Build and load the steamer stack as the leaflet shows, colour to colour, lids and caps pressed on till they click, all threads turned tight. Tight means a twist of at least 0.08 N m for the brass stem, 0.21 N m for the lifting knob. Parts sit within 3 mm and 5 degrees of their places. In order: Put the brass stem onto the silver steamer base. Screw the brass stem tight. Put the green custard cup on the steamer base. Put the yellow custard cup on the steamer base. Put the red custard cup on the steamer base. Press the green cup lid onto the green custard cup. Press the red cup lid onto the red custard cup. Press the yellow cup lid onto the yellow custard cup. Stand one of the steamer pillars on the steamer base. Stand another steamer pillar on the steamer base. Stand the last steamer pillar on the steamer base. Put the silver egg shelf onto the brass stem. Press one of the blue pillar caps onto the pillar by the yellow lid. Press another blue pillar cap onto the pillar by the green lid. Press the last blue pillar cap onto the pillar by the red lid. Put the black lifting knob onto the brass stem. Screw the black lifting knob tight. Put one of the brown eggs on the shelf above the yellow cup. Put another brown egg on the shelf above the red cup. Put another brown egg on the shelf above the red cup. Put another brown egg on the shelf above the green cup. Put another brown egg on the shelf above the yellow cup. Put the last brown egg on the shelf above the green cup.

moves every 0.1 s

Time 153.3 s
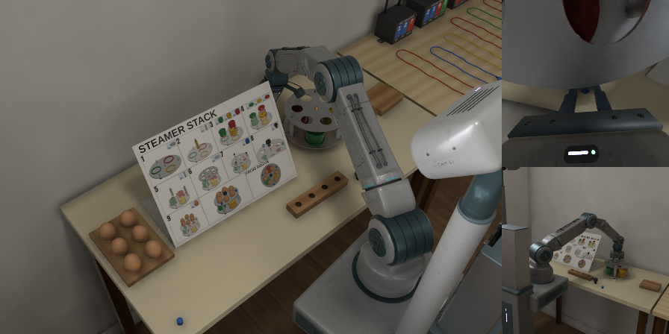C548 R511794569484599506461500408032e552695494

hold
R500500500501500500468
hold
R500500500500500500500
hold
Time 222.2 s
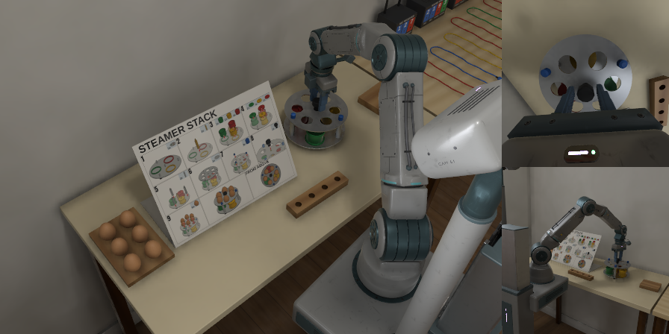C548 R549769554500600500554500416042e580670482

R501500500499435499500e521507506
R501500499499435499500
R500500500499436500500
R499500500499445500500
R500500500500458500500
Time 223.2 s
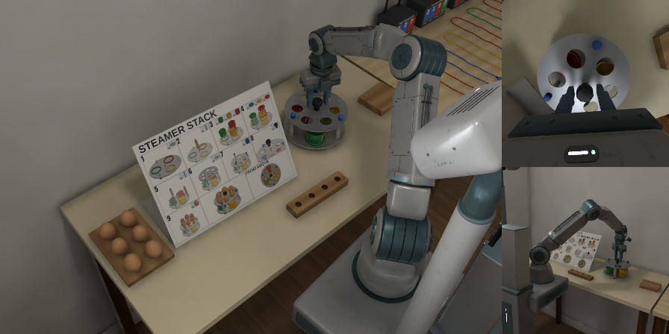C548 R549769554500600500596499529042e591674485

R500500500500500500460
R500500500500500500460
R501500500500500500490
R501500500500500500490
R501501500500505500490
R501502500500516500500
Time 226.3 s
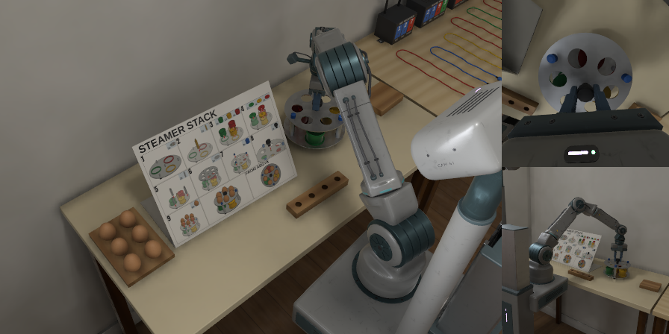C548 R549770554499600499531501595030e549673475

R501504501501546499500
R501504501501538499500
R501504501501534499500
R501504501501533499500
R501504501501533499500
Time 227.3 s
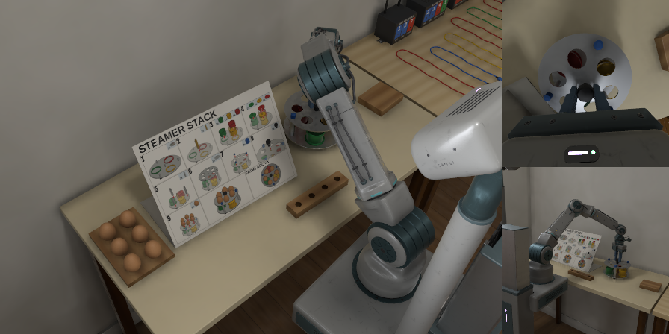C548 R550770554499600500595500530030e540677474

R500504500500501499500
hold
R500500500500500500500
hold
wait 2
R500500500500500500512
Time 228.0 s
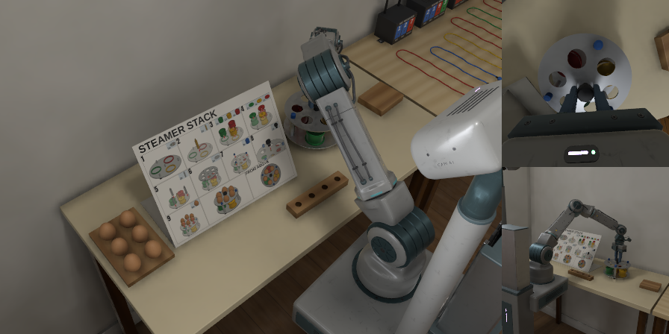C548 R550770554499600500596500530030e540677473

hold
hold
R500501500500493499500
R500503500500482499500
R500503500500466499500
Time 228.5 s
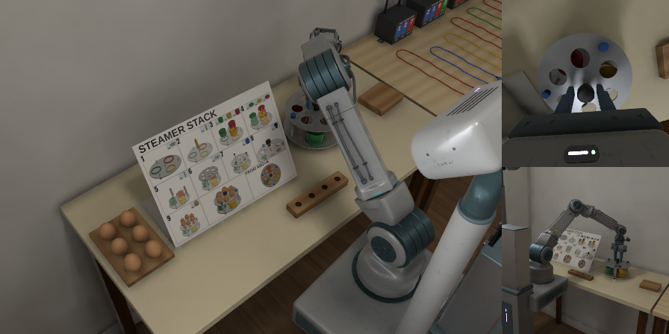C548 R549771554500600500590500544042e540677474

R501501500499452500500
R501499500499443500500
R500499500500440500500
R500499500500447500500
R500499500500458500500
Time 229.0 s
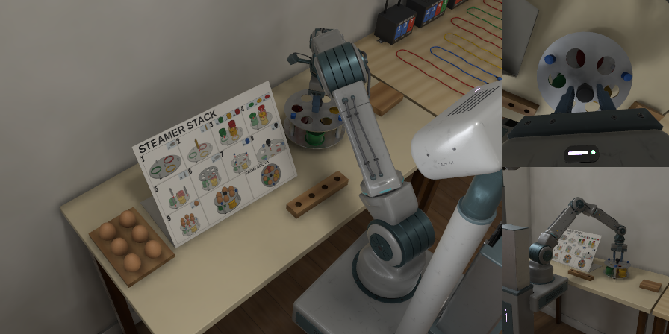C548 R550770554500600500518500598042e548673475

R500499501500474500500
R500500500500488500500
hold
hold
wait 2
R500500500500500500460
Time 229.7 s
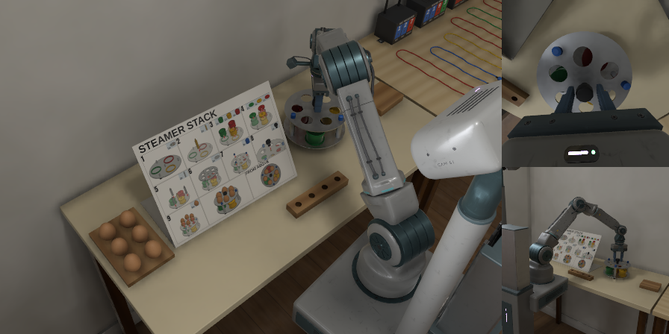C548 R550770554500600500502500600042e550672475

R500500500500500500460
R500500501500500500469
hold
R500500501500501500500
R500502501500506500500
R500503501500513500500
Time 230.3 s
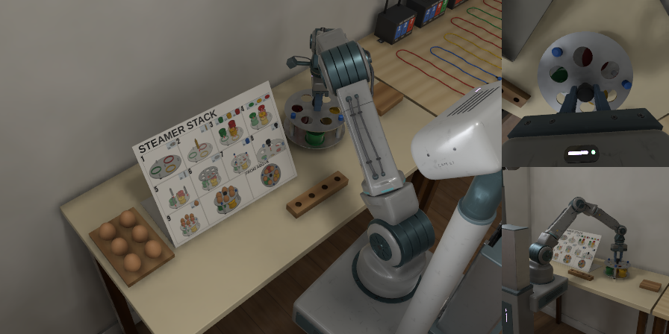C548 R550770554500600500506500600030e550672475

R500504501500521500500
R500504501500526500500
R500504501500529500500
R500504501501528500500
R500504501501522500500
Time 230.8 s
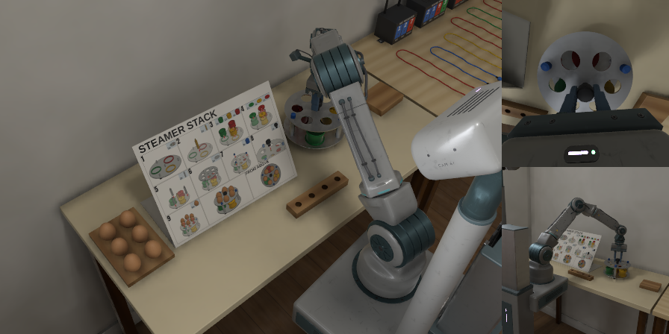C548 R550770554500600500547500588030e547674475

R500504501500516500500
R500504501500512500500
R500504501500511500500
R500503501500510500500
R500503501500510500500
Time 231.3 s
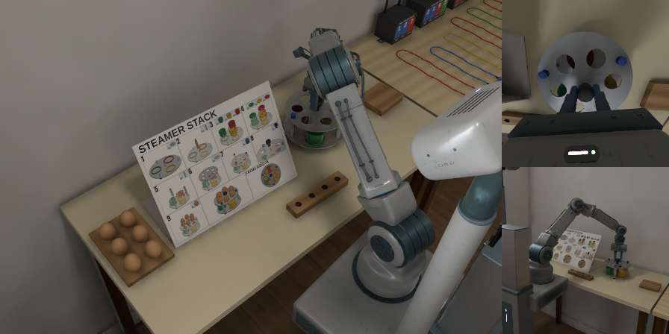C548 R550770554500600500562500578030e545675474

R500503501500509500500
R500503501500508500500
R500503501500506500500
R500503501500506500500
R500503501500506500500
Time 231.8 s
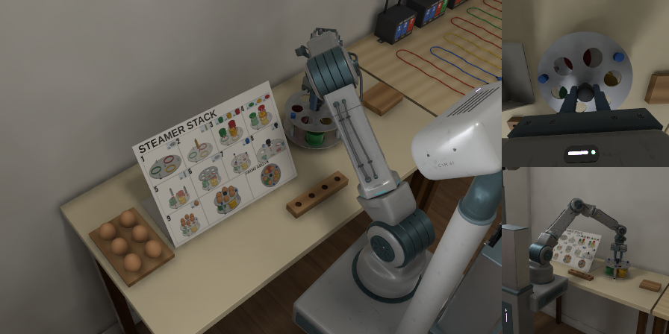C548 R550770554500600500570500572030e544675474

R500503501500506500500
hold
hold
hold
R500502501
R500501500500500500514
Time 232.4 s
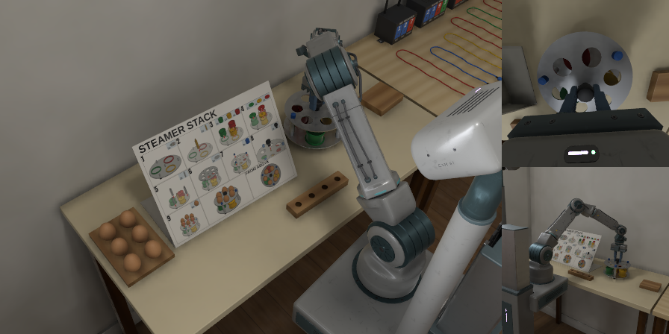C548 R550770554500600500572500569032e544675474

R500500500
hold
hold
R500499500
R500493500
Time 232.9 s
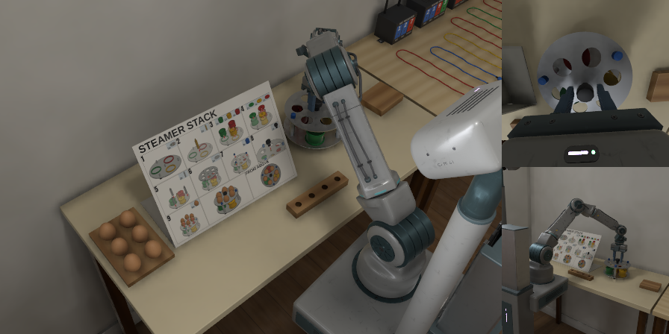C548 R550770554500600500572500569044e544675474

R500485498500499500500
R501477492500495500500
R503475483500489500500
R506479467500484500500
R508485453500482500510
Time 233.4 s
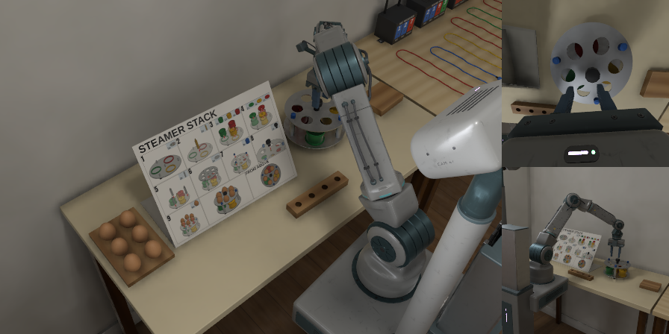C548 R551760545500600500560500580044e547667466

R506492444500481500500
R502496442499481500500
R493499443499480499500
R485499445499480499500
R476498448499479500500
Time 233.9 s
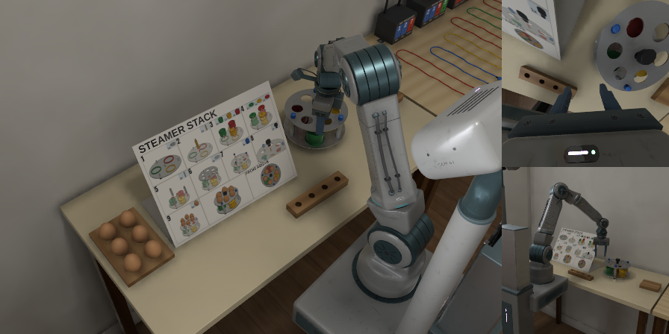C548 R549758516500600500529500596054e556652445

R469498452499480500500
R462498456500480500500
R457498459500481500500
R454497462499481500500
R452498465499482500500
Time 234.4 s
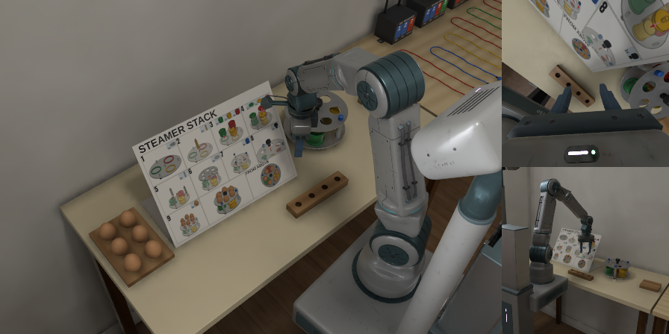C548 R529757495501600500495500600054e562647432

R450498467499482500500
R449498467500482500500
R450498468500482500500
R450498467500482501500
R450498468499483501500
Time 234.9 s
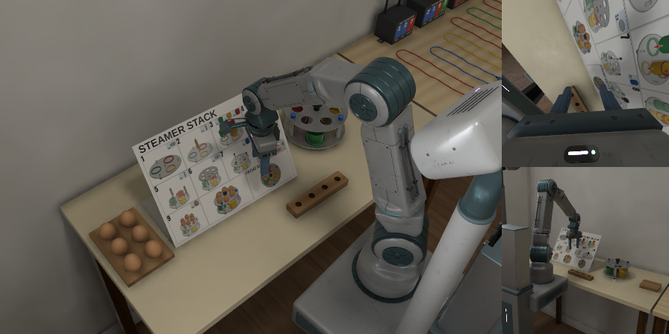C548 R504756478500600500464500593054e557648427

R450498467499483500500
R450498468500482500500
R450498467500482500500
R451497467500482501500
R450498468500482501500
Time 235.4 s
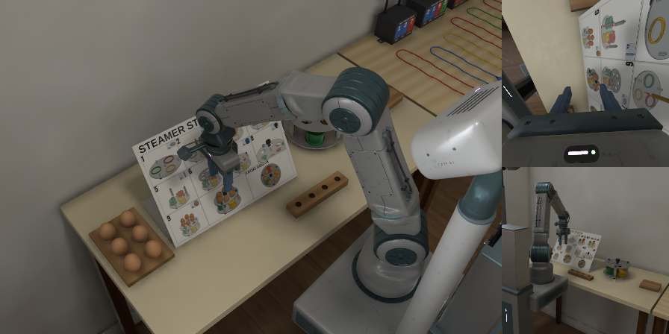C548 R480755461500600500438500578054e547651425

R450498468500482500500
R450499467500482500500
R451501467500482500500
R452504468500481501500
R455510471499480500500
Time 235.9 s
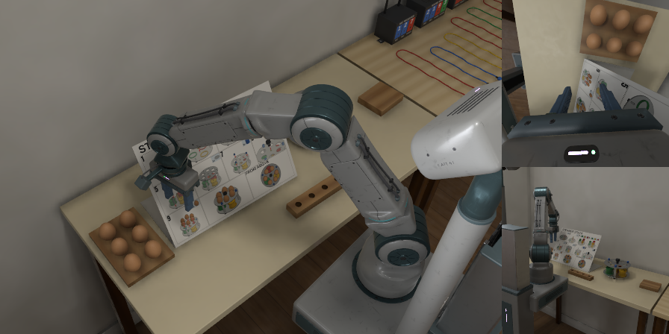C548 R455755445500600500416500554054e533658422

R458516473499479500500
R464524476500480500500
R469529480500480501500
R478535485500481501500
R485538491500483501500
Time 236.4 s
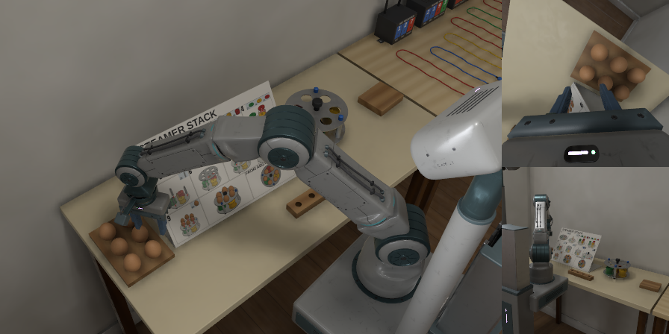C548 R440769435501600500403501523054e518670421

R492534496500487500500
R497525498500491500500
R500513500
hold
R500500500
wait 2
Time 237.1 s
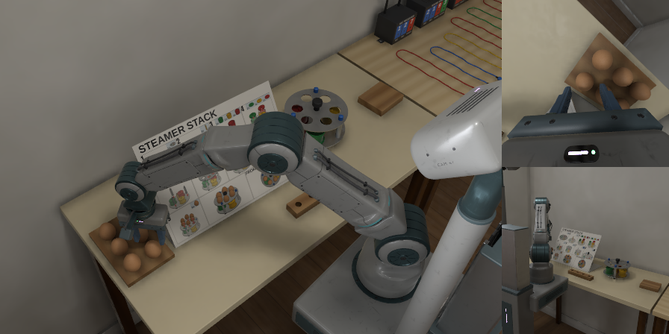C548 R439778434500600500401500512054e513675422

hold
hold
R501500500
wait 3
R500508500
R500517500
R500524500500499500500
R500524500
